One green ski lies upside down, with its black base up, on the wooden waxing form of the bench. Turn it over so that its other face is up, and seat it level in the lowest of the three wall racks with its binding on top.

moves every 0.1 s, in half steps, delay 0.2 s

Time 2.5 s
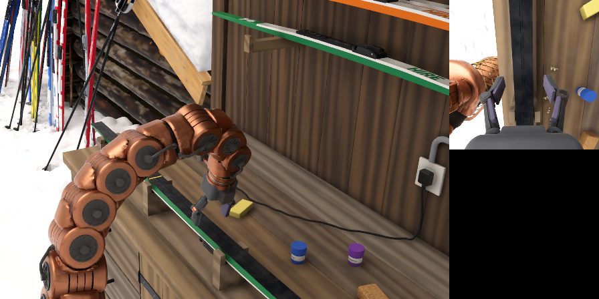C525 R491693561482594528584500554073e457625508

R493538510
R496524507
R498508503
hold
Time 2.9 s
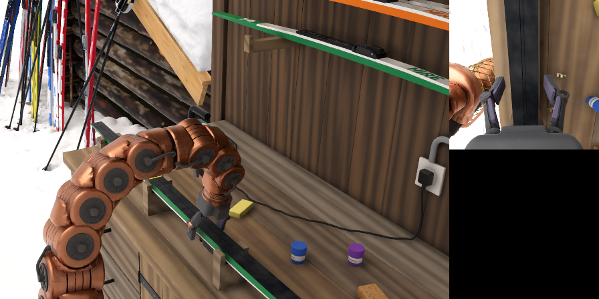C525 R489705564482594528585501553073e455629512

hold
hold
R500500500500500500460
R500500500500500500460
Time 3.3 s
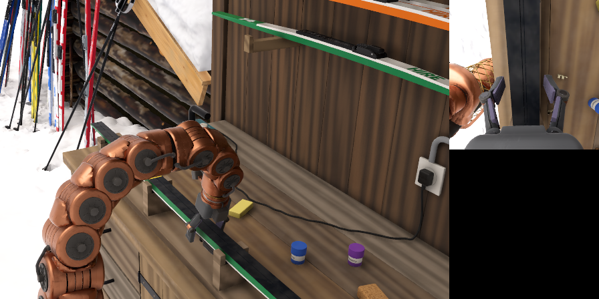C525 R489705564482594528585500553073e455629512

R500500500500500500460
R502500501500500500460
R502500501500500500460
R500500500500500500460
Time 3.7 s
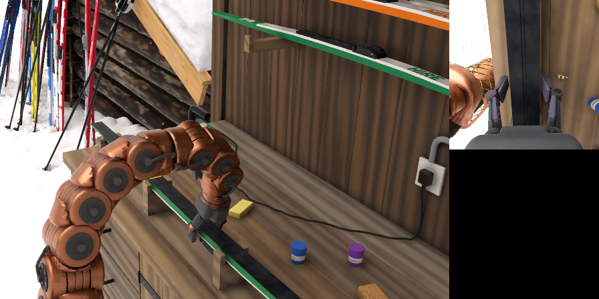C525 R489705564482594528585500553052e455629512

R498500499500500500460
R498500499500500500490
R500500500500500500490
R500500500500500500490
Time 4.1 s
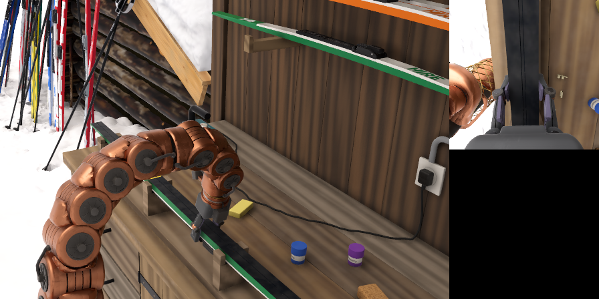C525 R489705564482594528585500553044e455629512

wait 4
R500498500
R500492500e499492502
R500480500e499480502
R500466500e499466502
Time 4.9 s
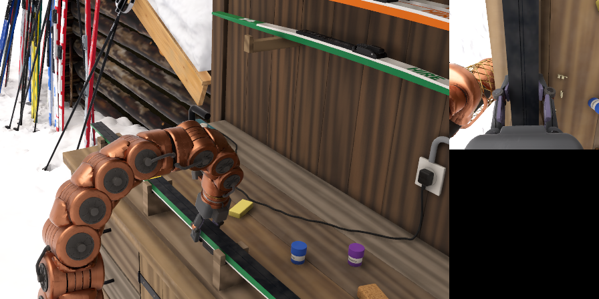C525 R489705564482594528585500553043e455629512

R500456500e498458499
R501444498e499452497
R501438498e498450496
R500442500e499452497
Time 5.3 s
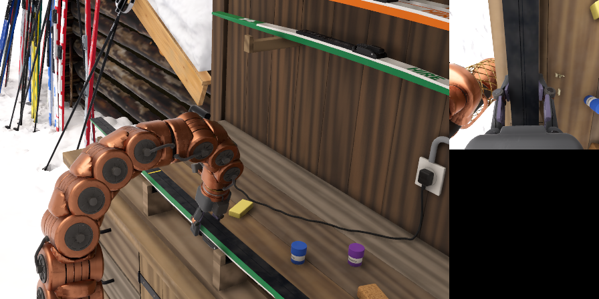C525 R489700564482594528585500553043e455623512

R500452500e501456498
R501456498e501458498
R501454498e501456498
R498452499e498454499
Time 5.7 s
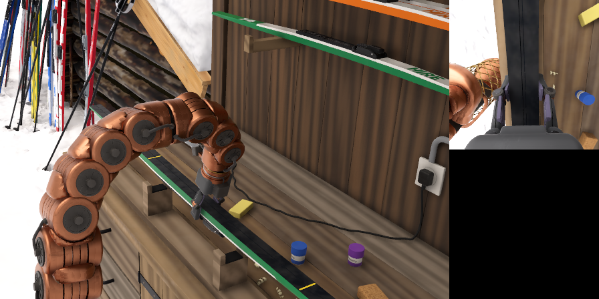C525 R489688564482594528585500553043e455613512

R498452499e498454499
R500456500e501456498
R500456500e501456498
R500454500e498456499
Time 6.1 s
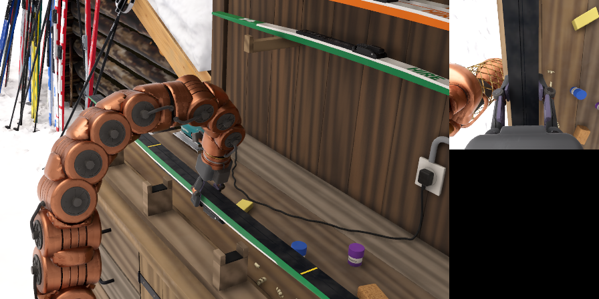C525 R489679564482594528585500553043e455604512

R501452498e498456499
R501452498e498456499
R500454500e498456499
R500454500e500456500
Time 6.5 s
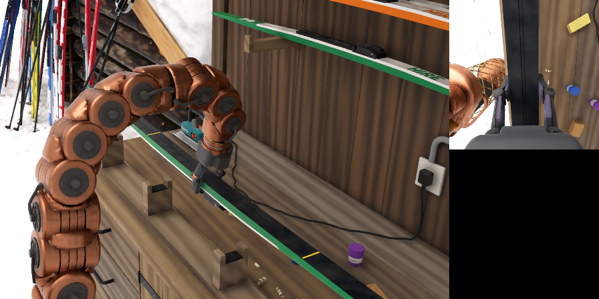C525 R489669564482594528585500553043e455592512

R500454500e501456498
R500454500e499456497
R500454500e499456497
R501454498e498456499
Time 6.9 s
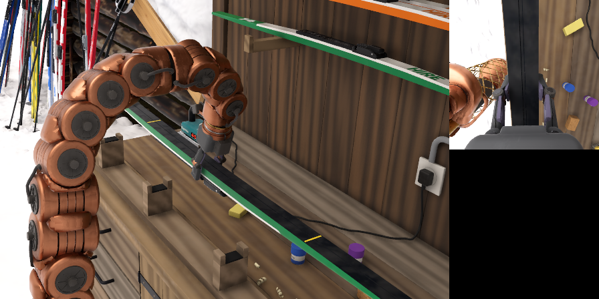C525 R489660564482594528585500553043e455586512

R501458498e500458500
R500468500e500462500
R500478500e499474502
Re499490502
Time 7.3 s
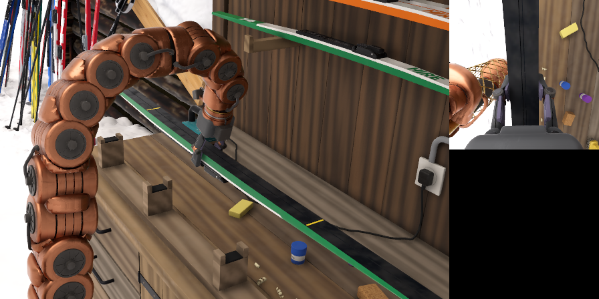C525 R489652564482594528585500553043e455576512

hold
hold
hold
hold
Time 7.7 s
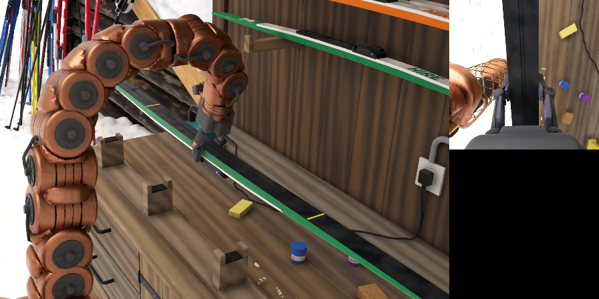C525 R489650564482594528585500553043e455574512

R504490500502500497500
R511484505505500492500
R520476510510500485500
R529468514512500477500
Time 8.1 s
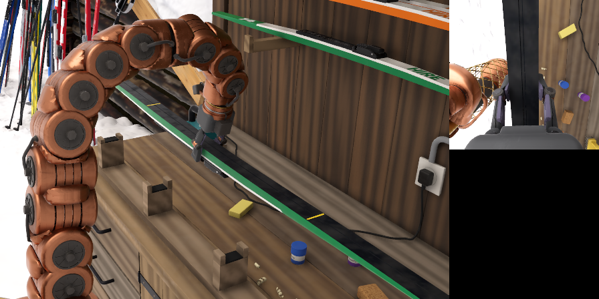C525 R489649565484594529585498553043e454573512

R537458517517500470500
R544452521520500465500
R545452522522500466500
R545456522522500466500
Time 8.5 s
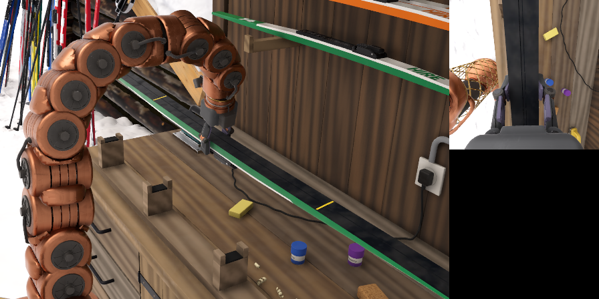C525 R495644568497593537583482552043e451572509

R545458522522500466500
R544456521520500465500
R543454523521500464500
R543456523521500464500
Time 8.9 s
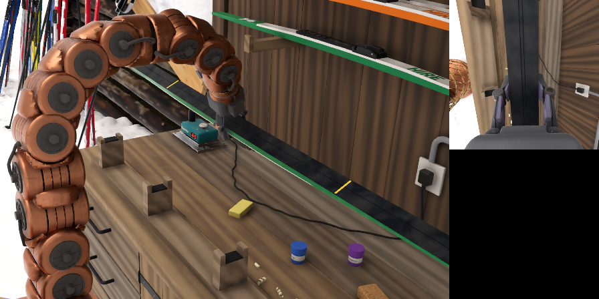C525 R505635573519584551576455547043e447570505

R544458521522498466500
R544460521522498466500
R544460521522500466500
R541462522522502466500
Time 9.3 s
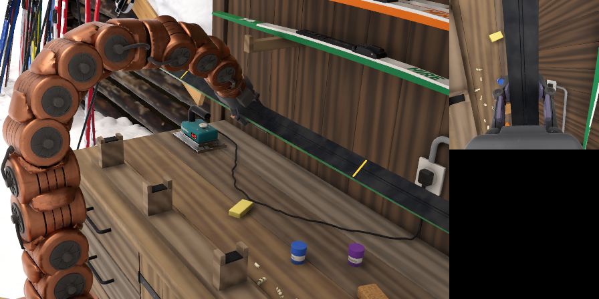C525 R516626579539566564559428537043e447571500

R541466522520500465500
R544466521521498464500
R544464521523498465500
R542466520522500466500
